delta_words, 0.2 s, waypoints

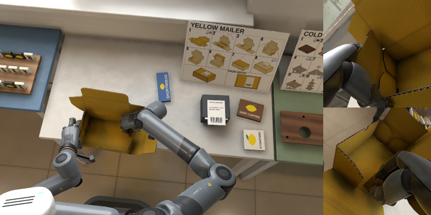R -122 1264 397, -1 100 -4, -100 -1 9, 0, tips 18 40 122, 24 55 124, 6 51 122, -14 43 57. L -339 1228 370, -5 95 30, 14 30 -94, 90, tips 17 6 124, 28 -100 125, 6 -100 125, -13 -40 67. Base. Camera 1298, 1 93 37, 100 -1 0

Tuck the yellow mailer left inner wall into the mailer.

R right 3 down 15 tipnear 2t504532483i499482491m500485492r500500500 L right 10 up 7 away 3 tipaway 6 cw 3 tipleft 1 close 1t500499501i500500500m500501500r500500500 B500500500
